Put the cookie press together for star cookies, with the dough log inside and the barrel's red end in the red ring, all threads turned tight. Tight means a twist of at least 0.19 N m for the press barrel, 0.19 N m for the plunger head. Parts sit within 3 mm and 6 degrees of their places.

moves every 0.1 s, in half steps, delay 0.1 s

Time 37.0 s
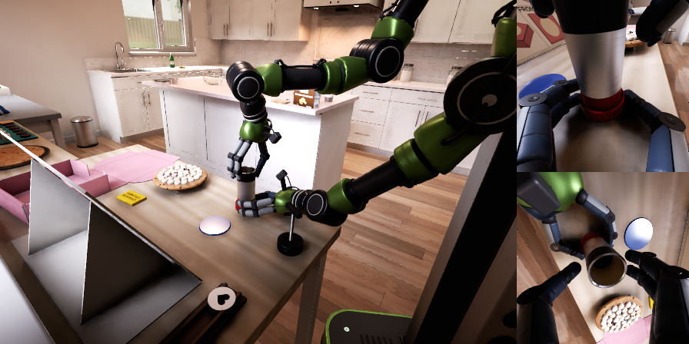C525 R494577413485597482440477423059t500462645i512538647m488537647e574507435 L495600413408526528533515593051t500535646i512467647m488465646e584514351

R499498502503356499500
R497498501502356501500
R498498499500358500500
R498498499500358500500
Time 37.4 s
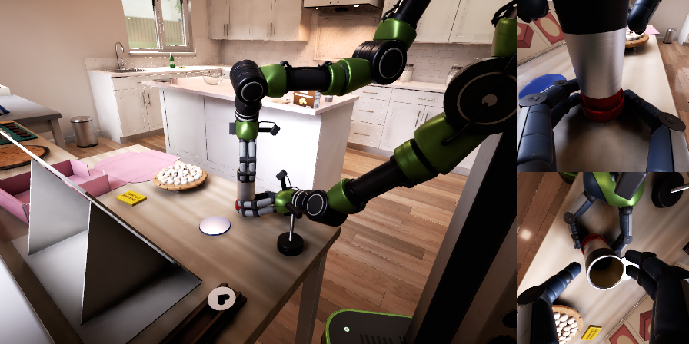C525 R494577413504597478517477404059t500462645i512538647m488537647e576508435 L495600413408526528533515593051t500535646i512467647m488465646e584514351

R499500497500358500500
R499500497500356500500
R499498497499360502500
R501498498499374502500
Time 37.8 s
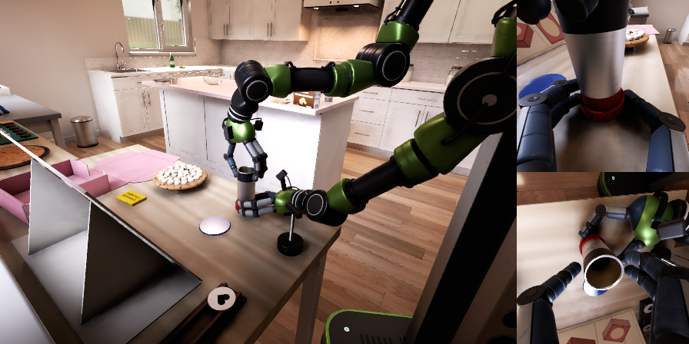C525 R494577413520597488582476447059t500462645i512538647m488537647e579509436 L495600413408526528533515593051t500535646i512467647m488465646e584514351

R501498498499396502500
R501498498501432503500
hold
R502498501499488502500
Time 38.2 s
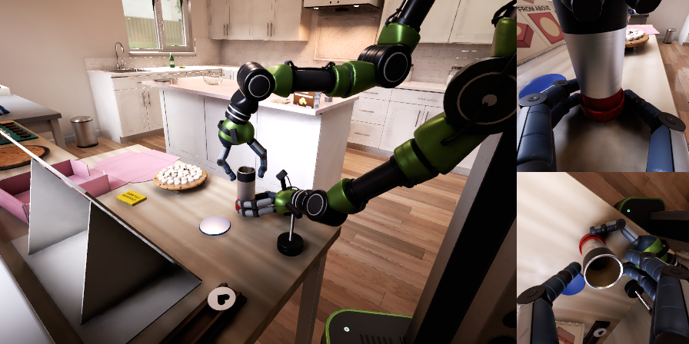C525 R494577413523597501597477499059t500462645i512538647m488537647e581510437 L495600413408526528533515593051t500535646i512467647m488465646e584514351

hold
hold
hold
R501500498500502500500t500508500i500491500m500491500
Rt500502500i500498500m500498500
